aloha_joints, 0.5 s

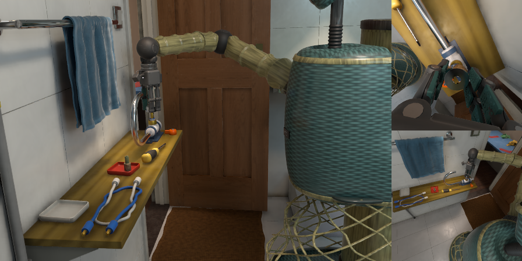R joints 124 57 67 111 -71 -89 -162, 674 -292 133, 1 0 -100, 53 -85 1, 41. Torso joints 406. Base. Camera 573 1246 457, -5 -96 -27, -100 6 -4
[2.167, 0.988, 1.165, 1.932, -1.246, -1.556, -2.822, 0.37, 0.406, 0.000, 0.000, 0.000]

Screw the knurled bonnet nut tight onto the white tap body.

[2.158, 0.990, 1.156, 1.939, -1.256, -1.541, -2.817, 0.28, 0.406, 0.000, 0.000, 0.000]
